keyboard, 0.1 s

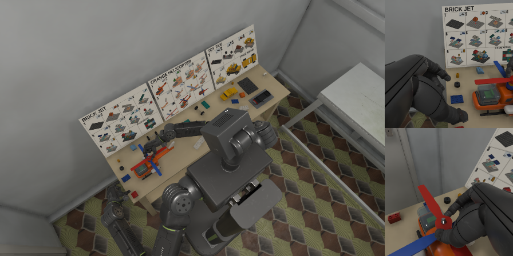R -211 1272 475, -14 76 -64, -98 -1 21, 12, tips 13 21 104, 13 53 105, 6 38 53, -9 35 47, -18 35 43. L -306 1182 285, 37 79 48, 79 0 -61, 38, tips 13 -6 106, 14 -75 107, 4 -38 77, -8 -34 55, -18 -33 50. Base. Camera 1404, 2 89 46, 100 -2 0

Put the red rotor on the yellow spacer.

R> x12 L> z43 thumb 0 2 -1 index 2 -2 -1 middle 0 -11 2
